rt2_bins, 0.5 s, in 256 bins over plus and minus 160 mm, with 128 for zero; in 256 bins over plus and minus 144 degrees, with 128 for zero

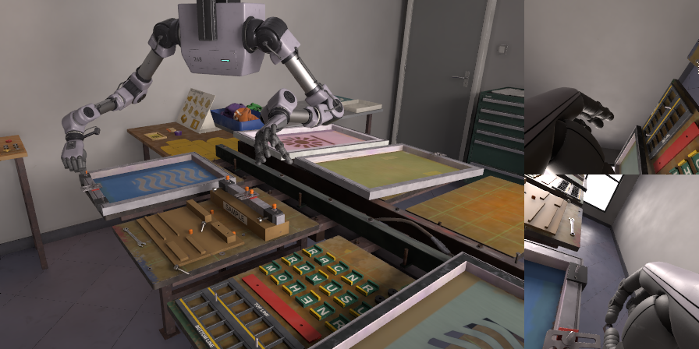R 411 -400 93, 2 14 -99, 82 56 10, 0, tips 15 35 108, 21 54 110, 5 45 64, -12 42 57, -28 40 52. L 427 413 282, 42 53 -74, -90 36 -26, 96, tips 15 12 123, 26 -105 124, 5 -106 125, -16 -106 122, -40 -102 103. Base. Camera 1434 855 668, -84 -40 -36, -43 90 0

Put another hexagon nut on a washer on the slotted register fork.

0 117 126 125 131 131 93 255 128 128 128 128 128 128 128 128 128 128 128 128 128 128 128 128 128 128 128 128 128 0 128 128 128 128 128 128 128 128 128 128 128 128 128 128 128 128 128 128
